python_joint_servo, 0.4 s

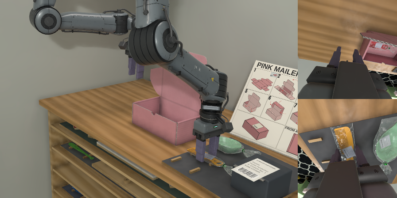R joints -19 19 -5 85 -33 -59 -47, 255 -308 29, 0 0 -100, 100 -6 0, 46. L joints -10 5 -13 103 -18 -92 30, 353 175 172, 0 5 -100, -2 -100 -5, 40. Torso joints 699. Base. Camera -646 -1022 603, 63 70 -33, 75 -66 4
right.servo_j([-0.339, 0.333, -0.083, 1.479, -0.573, -1.025, -0.813])
right.gripper.move(0.046)
left.servo_j([-0.183, 0.085, -0.218, 1.795, -0.317, -1.607, 0.529])
left.gripper.move(0.040)
torso.move(0.699)
base.move(0.000, 0.000, 0.000)

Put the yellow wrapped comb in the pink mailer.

right.servo_j([-0.406, 0.240, 0.108, 1.717, -0.838, -1.212, -0.713])
right.gripper.move(0.042)
left.servo_j([-0.183, 0.085, -0.218, 1.796, -0.317, -1.608, 0.529])
